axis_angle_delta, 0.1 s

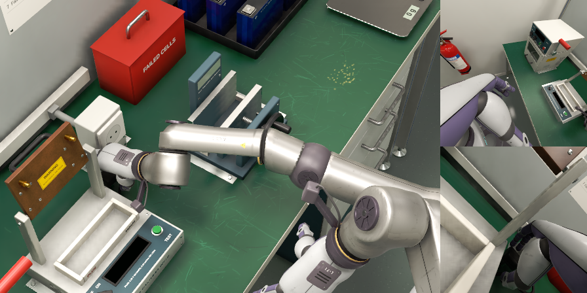R 834 -132 858, 32 -18 -93, 94 -7 34, 57, tips 16 15 136, 26 88 138, 5 88 137, -11 31 88. L 336 124 1226, 42 -47 -78, -18 -88 44, 106, tips 17 12 136, 28 -115 137, 6 -116 138, -18 -116 134. Camera 200 662 2227, 25 -56 -79, -92 -39 -1

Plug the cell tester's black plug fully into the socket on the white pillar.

right position: -0.3 0.0 -0.1; gripper: 3.5; thumb: 0.0 1.3 0.0; index: -0.1 -1.2 0.0; middle: 0.0 -1.1 0.0; ring: 0.0 0.0 -0.1
